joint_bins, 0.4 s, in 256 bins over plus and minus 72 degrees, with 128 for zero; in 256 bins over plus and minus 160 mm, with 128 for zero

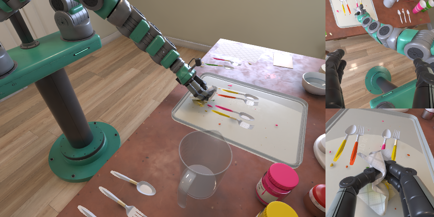R joints -50 21 12 18 65 -9 21, 832 193 801, 82 7 -57, 19 -97 16, 0, tips 0 -5 144, 12 2 145, -12 4 146. L joints 17 -5 15 27 0 23 63, 438 255 1194, 42 -39 -82, -29 -91 28, 126, tips 0 75 145, 12 -74 147, -12 -74 147. Camera 1024 -374 1275, -43 59 -68, 82 57 -2

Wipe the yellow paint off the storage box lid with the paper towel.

125 131 125 122 178 120 88 0 128 121 135 128 135 133 128 134 133 128 128 128 128 128 128 128 255 128 128 128 128 128 128 128 128 128
